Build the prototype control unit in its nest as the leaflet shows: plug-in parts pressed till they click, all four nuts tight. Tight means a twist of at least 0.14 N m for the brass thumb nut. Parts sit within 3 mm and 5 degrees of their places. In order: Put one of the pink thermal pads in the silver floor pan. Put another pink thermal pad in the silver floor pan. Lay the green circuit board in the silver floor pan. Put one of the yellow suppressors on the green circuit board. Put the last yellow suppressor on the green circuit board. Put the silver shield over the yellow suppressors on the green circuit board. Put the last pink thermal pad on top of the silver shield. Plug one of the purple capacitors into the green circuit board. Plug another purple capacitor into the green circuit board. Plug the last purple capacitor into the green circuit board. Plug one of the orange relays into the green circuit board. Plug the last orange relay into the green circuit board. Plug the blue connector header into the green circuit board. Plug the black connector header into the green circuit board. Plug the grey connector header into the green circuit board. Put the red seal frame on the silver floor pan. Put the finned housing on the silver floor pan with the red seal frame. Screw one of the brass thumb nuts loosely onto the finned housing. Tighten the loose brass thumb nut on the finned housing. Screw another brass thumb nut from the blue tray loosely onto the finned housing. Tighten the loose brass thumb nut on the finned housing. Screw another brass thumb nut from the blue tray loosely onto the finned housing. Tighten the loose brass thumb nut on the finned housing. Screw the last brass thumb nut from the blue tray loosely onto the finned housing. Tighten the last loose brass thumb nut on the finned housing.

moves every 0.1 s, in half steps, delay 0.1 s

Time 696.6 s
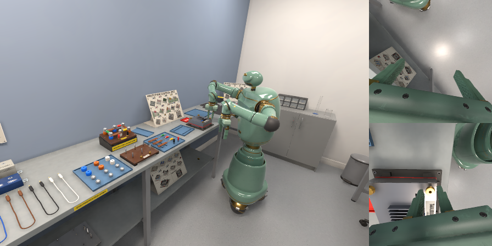C521 R575638644501600501598499479029e585570714 L579628528500600500507500400110e634584482

R500500500500384500500
R502500500498384500500
R502500500498384500500
R502500500500384500500
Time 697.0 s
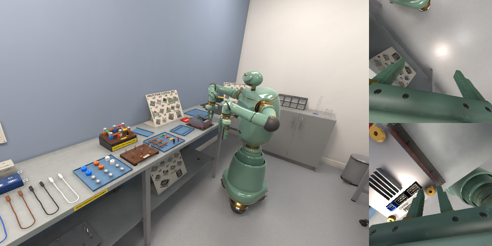C521 R575638644501600500579499562029e585578716 L579628528500600500507500400110e634584482

R500500500500384500500
R500500500500382500500
R500500502500382500500
R502500500500384500500
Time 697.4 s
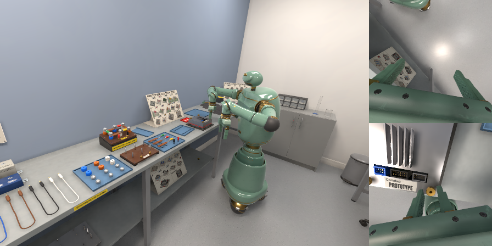C521 R575638644501600500504500600029e584585715 L579628528500600500507500400110e634584482

R502500500500382500500
R502498500500382500500
R502498500498386500500e501542496
R500500500498384500500
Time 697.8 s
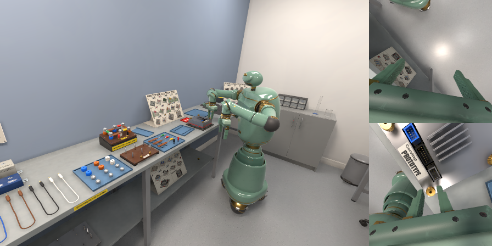C521 R575638644501600501426500567029e584592715 L579628528500600500507500400110e634584482

R500502500500384500500
R500502500500384500500
R502502500500384500500
R502500500500390500500
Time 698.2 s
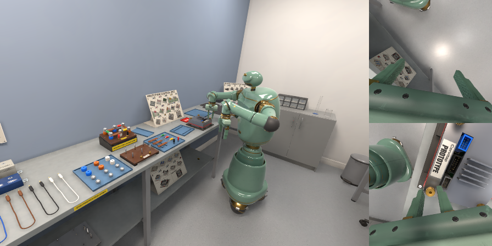C521 R575639644501600500401501486029e585601713 L579628528500600500507500400110e634584482

R502500500500406500500e504536489
R500500500500434500500
R500500500500468500500
hold
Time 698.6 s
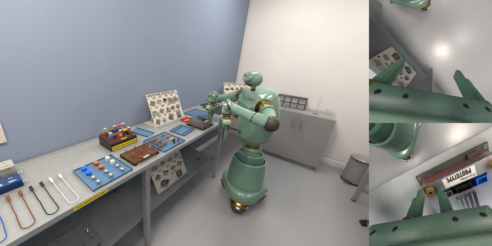C521 R574639644501600500426501433029e586606712 L579628528500600500507500400110e634584482

R502500502
hold
R502500500500502500471
hold
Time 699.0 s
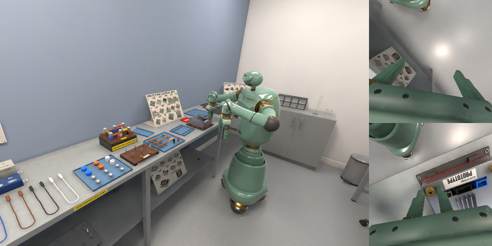C521 R575639644501600500427501432029e586606712 L579628528500600500507500400110e634584482

hold
hold
R500498500500518500500
R500498500500550500500
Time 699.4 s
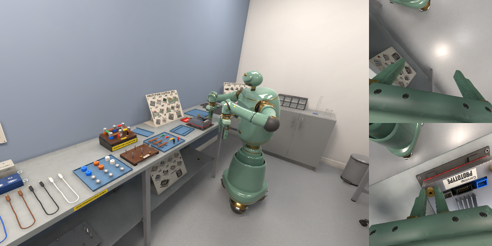C521 R575639644501600500425501434019e586605712 L579628528500600500507500400110e634584482

R500498502500582500500
R500498502502602500500
R502498502502614500500
R502498502500618500500e497466507
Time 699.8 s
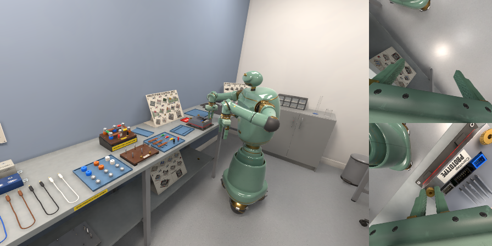C521 R575639644501600500400501491019e585598714 L579628528500600500507500400110e634584482

R502498502500618500500
R502500500502618500500
R502500500502616500500
R502500500502616500500
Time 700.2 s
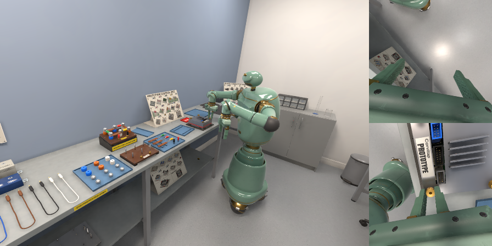C521 R574639644501600500430501571019e584591715 L579628528500600500507500400110e634584482

R504500501502618500500
R504500501500618500500
R504500499502616500500
R504500499502616500500
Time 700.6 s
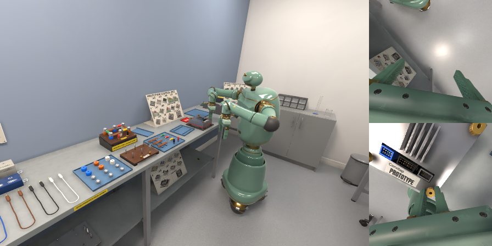C521 R574639644501600500509500600019e584582716 L579628528500600500507500400110e634584482

R502500500502618500500e500472498
R502500500500618500500
R502500500500618500500
R502500500500616500500
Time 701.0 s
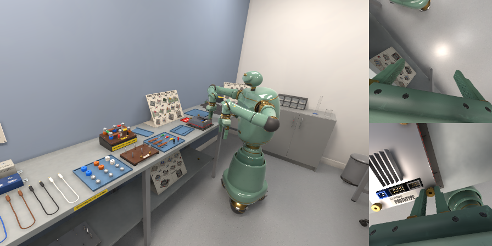C521 R575639644501600500582500557019e585576715 L579628528500600500507500400110e634584482

R502500500500618500500
R502500500500618500500
R500500500502618500500
R500500500502618500500
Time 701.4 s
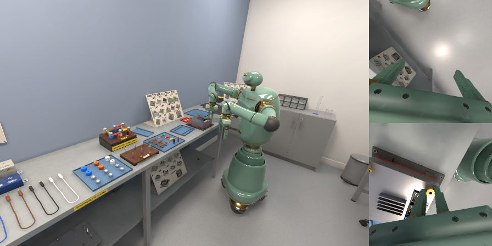C521 R575639644501600500596499473019e585568714 L579628528500600500507500400110e634584482

R500500500500618500500
R500500500500618500500
R500500500500616502500
R498500500500618502500
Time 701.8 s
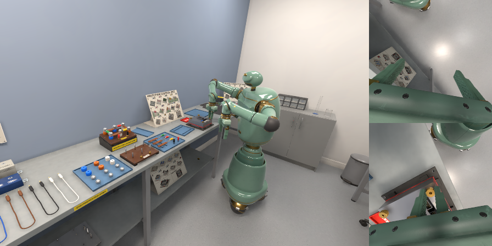C521 R575639644501600500541500409019e586560712 L579628528500600500507500400110e634584482

R498500500502618500500
R498500502502616500500
R498500502502612502500
R500500502500596502500
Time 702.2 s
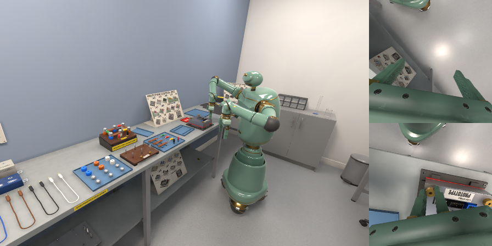C521 R575639644501600500457501410019e588552708 L579628528500600500507500400110e634584482

R502500502500568502500
R500500502500534500500
hold
hold
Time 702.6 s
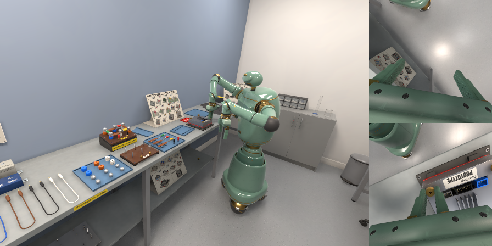C521 R575639644501600500425501434018e589549706 L579628528500600500507500400110e634584482

R500500500502524500500
R500500500502544500500
R502500500500554500500
R502500502500550500500
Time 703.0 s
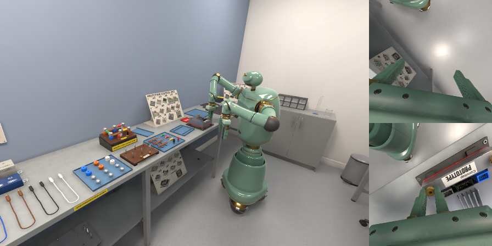C521 R575639644501600501413501450019e589547704 L579628528500600500507500400110e634584482

R500500502500532500500
hold
hold
R502500500500500500514
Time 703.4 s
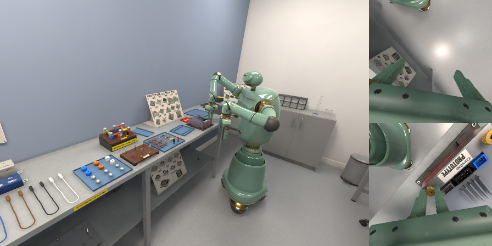C521 R575639644501600500405501468018e590545703 L579628528500600500507500400110e634584482

R502500500500500500510
R500498500
hold
R500496500
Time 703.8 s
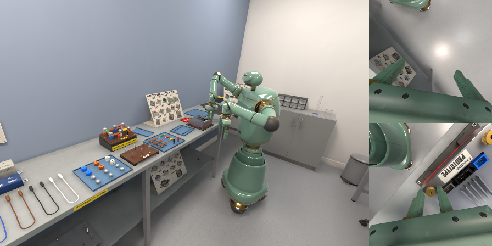C521 R575639644501600500405501468028e590545703 L579628528500600500507500400110e634584482

R502486500
R502468502
R502442502e523476514
R501426506500496500500e530472519
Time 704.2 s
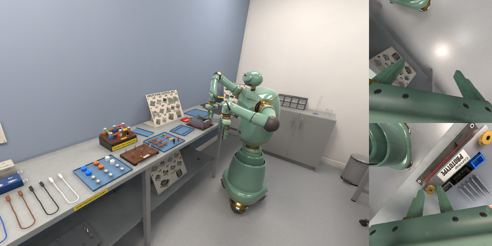C521 R575634644501600500405501468028e593542705 L579628528500600500507500400110e634584482

R500436520502484500500e528482531
R497456539502472500500
R493478564500456500500
R491492585500440500500
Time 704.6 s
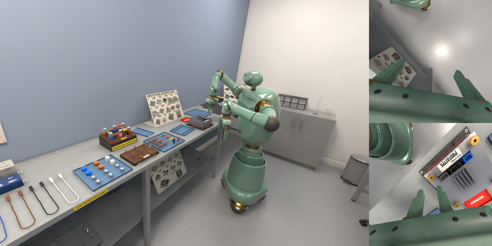C521 R574622650501600500411501454028e599542715 L579628528500600500507500400110e634584482

R489498597500432500500
R488500602502428500500
R488500602502426502500
R488500602502428502500
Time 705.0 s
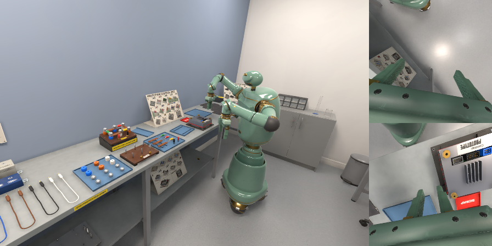C521 R572622671500600500444500417028e609554734 L579628528500600500507500400110e634584482

R491500593502434500500
R490500581502442500500
R492500558502458500500
R497500537502474500500
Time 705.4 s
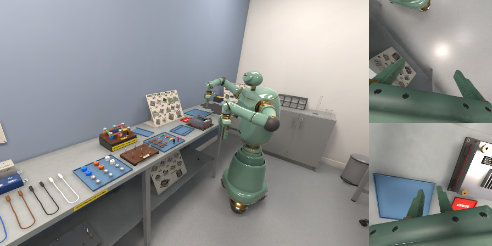C521 R570622689500600499487499401028e618564744 L579628528500600500507500400110e634584482

R499500516502488500500
hold
hold
hold
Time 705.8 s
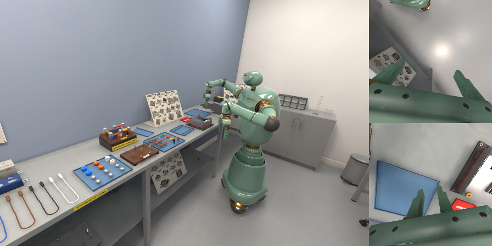C521 R569622692500600500495500400028e619565745 L579628528500600500507500400110e634584482

hold
hold
hold
hold
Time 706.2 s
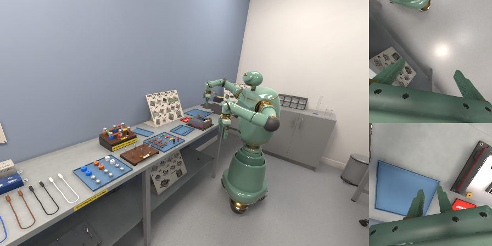C521 R569622693500600500495500400028e619565745 L579628528500600500507500400110e634584482

hold
hold
hold
hold
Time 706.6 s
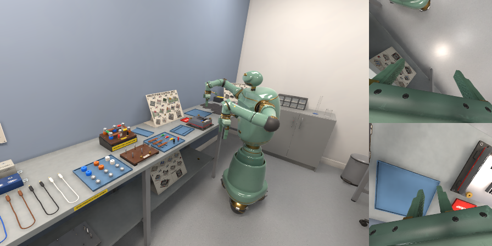C521 R569622693500600500495500400028e619565745 L579628528500600500507500400110e634584482

done
